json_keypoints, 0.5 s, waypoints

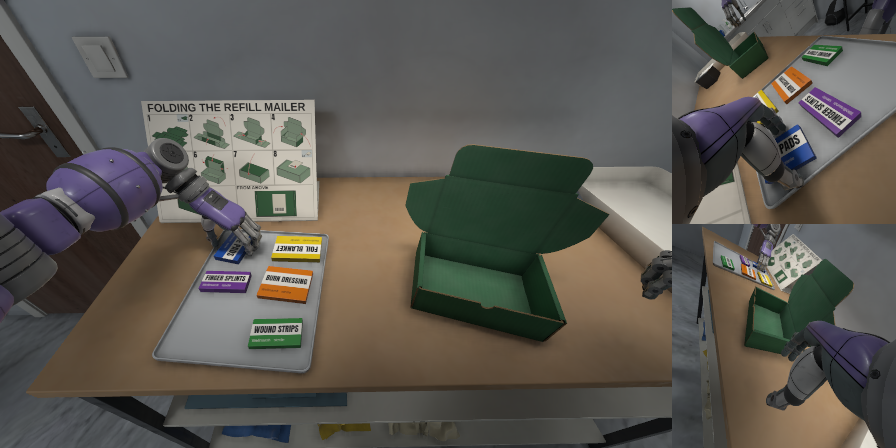R 482 -418 134, 4 8 -100, 46 88 9, 64, tips 15 7 124, 21 86 126, 4 86 126, -13 88 121. L 519 355 24, 1 3 -100, -1 100 3, 76, tips 15 0 124, 21 -91 126, 4 -92 125, -13 -92 121. Base. Head 14 42. Camera 166 20 473, 72 18 -67, 24 -97 0
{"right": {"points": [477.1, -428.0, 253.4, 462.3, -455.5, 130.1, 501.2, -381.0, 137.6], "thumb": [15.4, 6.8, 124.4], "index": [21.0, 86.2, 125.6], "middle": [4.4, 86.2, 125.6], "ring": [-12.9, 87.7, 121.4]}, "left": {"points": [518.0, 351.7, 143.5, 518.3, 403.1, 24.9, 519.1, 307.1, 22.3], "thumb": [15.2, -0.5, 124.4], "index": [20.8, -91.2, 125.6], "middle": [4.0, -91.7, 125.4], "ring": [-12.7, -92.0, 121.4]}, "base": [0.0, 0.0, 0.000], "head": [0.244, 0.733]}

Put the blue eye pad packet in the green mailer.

{"right": {"points": [477.7, -427.4, 253.5, 462.9, -454.9, 130.2, 501.9, -380.5, 137.8], "thumb": [15.4, 6.8, 124.3], "index": [21.0, 86.3, 125.6], "middle": [4.4, 86.3, 125.6], "ring": [-12.9, 87.5, 121.4]}, "left": {"points": [518.1, 353.9, 139.6, 518.2, 391.9, 20.2, 518.7, 319.8, 19.0], "thumb": [15.2, -8.5, 124.0], "index": [20.8, -84.1, 125.6], "middle": [4.0, -81.8, 125.4], "ring": [-12.7, -82.0, 121.4]}}
